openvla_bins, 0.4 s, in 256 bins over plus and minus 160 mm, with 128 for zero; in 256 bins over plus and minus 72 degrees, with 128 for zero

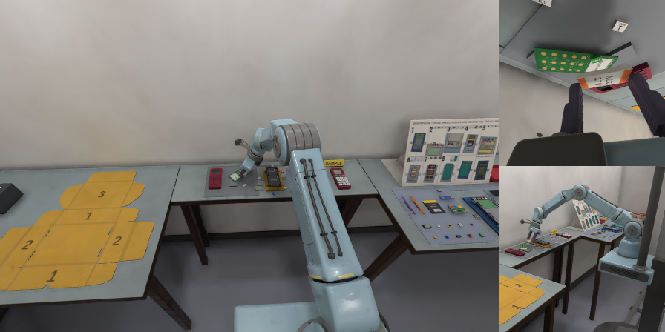R -16 3 969, -40 55 73, -38 63 -68, 49. Camera 1536, 0 -73 -68

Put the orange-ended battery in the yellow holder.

200 134 128 129 101 110 158
